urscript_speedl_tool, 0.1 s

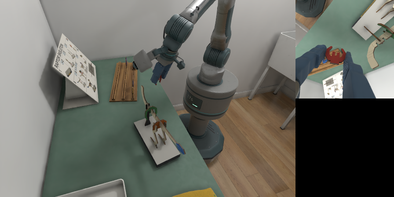R 33 436 620, -31 94 11, -64 -12 -76, 46. Camera 649, 0 66 75, 100 0 0

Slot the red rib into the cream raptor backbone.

speedl(in_tool([0.135, 0.181, -0.064, 0.14, -0.07, 0.50]), a=5)
rq_move(133)
